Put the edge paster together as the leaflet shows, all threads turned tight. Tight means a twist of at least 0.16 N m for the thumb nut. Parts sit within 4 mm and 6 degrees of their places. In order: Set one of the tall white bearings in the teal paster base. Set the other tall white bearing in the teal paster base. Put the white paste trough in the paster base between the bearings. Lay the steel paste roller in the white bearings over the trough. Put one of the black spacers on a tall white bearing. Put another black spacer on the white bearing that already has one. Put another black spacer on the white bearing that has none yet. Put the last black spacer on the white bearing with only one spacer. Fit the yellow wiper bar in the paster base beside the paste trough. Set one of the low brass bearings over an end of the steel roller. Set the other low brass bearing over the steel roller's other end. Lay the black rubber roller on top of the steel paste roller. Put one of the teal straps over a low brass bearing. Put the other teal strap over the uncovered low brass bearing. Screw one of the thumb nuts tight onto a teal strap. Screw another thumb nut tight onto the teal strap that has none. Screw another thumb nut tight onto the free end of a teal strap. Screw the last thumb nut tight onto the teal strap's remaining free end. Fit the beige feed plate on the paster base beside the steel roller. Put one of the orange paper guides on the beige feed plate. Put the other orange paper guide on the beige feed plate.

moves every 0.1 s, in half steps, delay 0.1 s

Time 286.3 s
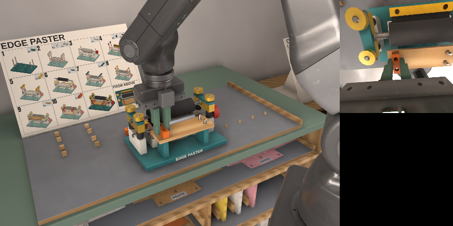C529 R491603412500600500588500547015e527469372

hold
hold
hold
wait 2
R500480500500496502500
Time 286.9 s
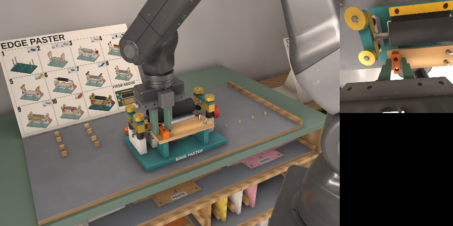C529 R491603412500600500589500546023e527469372

R498462502500490502500
R494442510500472500500
R490434519500452500505
R485442524500438500500
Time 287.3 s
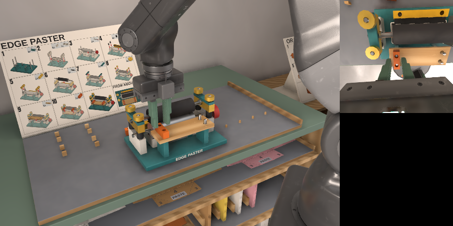C529 R490596413500600500583500555023e532466370

R483458526502432500514
R483472526502430500500
R483480524500430500509
R483486524500432500500
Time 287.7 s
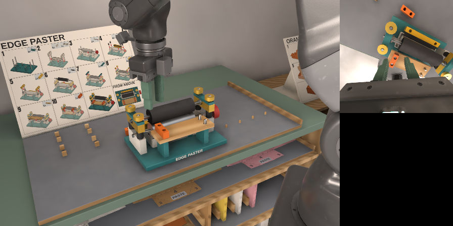C529 R486586418500600500548500588037e535465369

R483490524500432500509
R483492526500430500500
R483494526500430500509
R483498524502430500500
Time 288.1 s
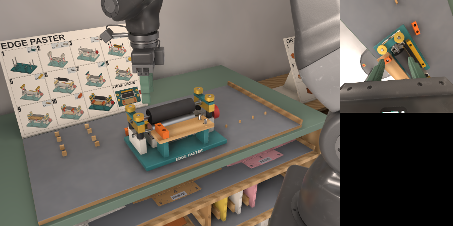C529 R482584424500600500498500600055e532467372

R485500524502430500500
R483504524500430500500
R483508526500432500500
R483510526500432502500
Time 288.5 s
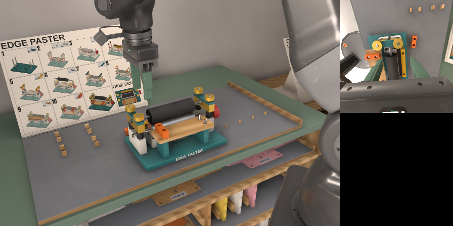C529 R479584429500600500454500589064e529469376

R485512524500430502500
R485516524500430500500
R483520524500430500500
R483524524500430500500
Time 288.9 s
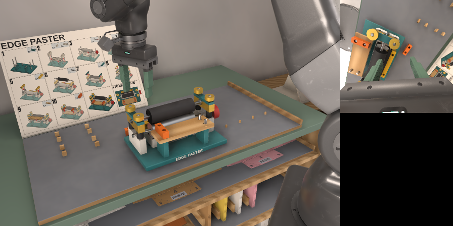C529 R475586434500600500416500554064e524473380

R485528524502432502500
R483536526502432502500
R485546524500432500500
R486560519500442500500
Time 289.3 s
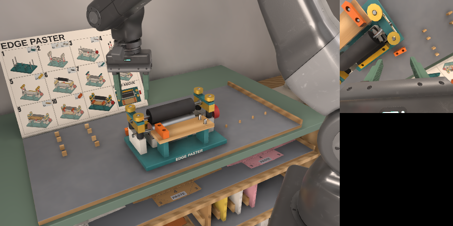C529 R470594441500600500400500500064e519478386

R491566514500456500500
R494554510500474502500
R498536502500490502500
R502516498
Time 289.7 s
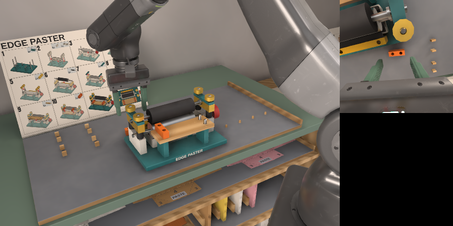C529 R468607445500600499406500466064e512486392

hold
hold
hold
hold
R502514498
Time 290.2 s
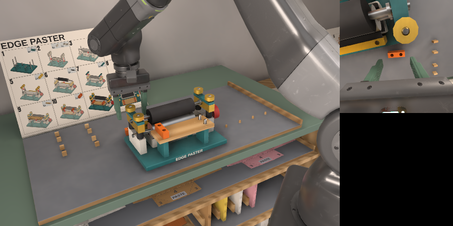C529 R468609445500600500406500466064e511487392

R502530498
R502548498
R500554498
R502544498
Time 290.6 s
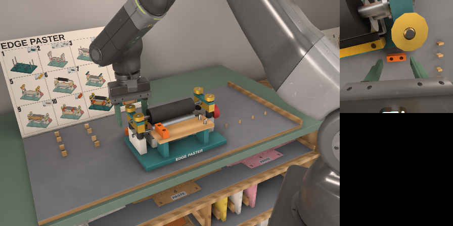C529 R468615444500600500406500466064e509490394

R502526498
hold
hold
R502498500502500500460
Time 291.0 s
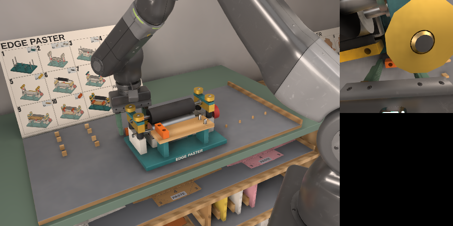C529 R468622444500600500406500466064e506494396

R502500500500500500460
R502498498500500500460
R502498498500500500460
R500498498500500500490
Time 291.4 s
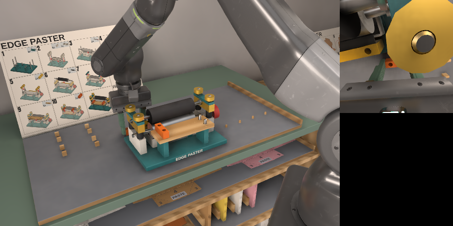C529 R468622444500600500406500466049e506494396

R500498500500500500490
R502498500500500500490
hold
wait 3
R500482498
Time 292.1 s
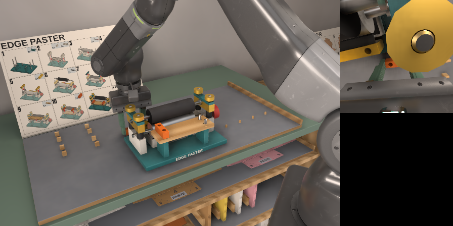C529 R468622444500600500406500466049e506494396

R502460498
R511426495500508500500
R525402491500518500500
R541392483500532500500
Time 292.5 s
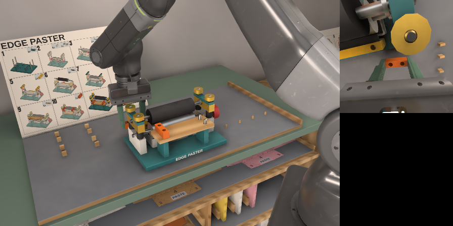C529 R468613444500600500405500468049e510489393

R556394477500546500500
R570404472500558500500
R578414471500564500500
R581434468500566498500
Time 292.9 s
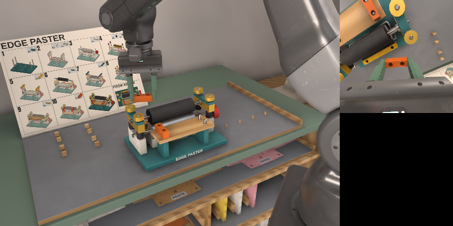C529 R478594441499600500400499494049e525474384

R583454467500568498500
R585480467498570498500
R585502467498570500500
R583524467500568500500
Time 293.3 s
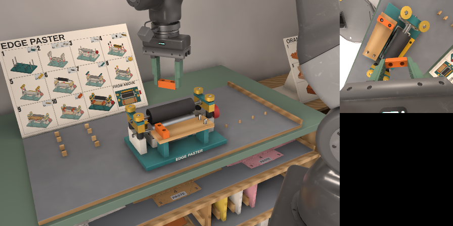C529 R497581433500600500413500549049e540465375

R579540468500566498500
R568556475500556498500
R549562481500542500500
R526552488500522500500
